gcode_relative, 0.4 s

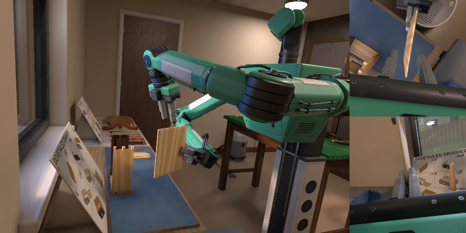R 484 -20 217, 84 39 37, 42 -91 1, 5. L 557 9 353, -31 -14 -94, -41 91 0, 36. Base. Camera 805 760 506, -33 -92 -19, -94 32 9

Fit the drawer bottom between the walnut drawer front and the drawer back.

T1 G91 G1 X0.0 Y0.0 Z0.0 A0.0 B0.0 C0.0 S0.4
T2 G91 G1 X-7.2 Y-2.4 Z-22.1 A0.0 B0.1 C0.5 S36.1
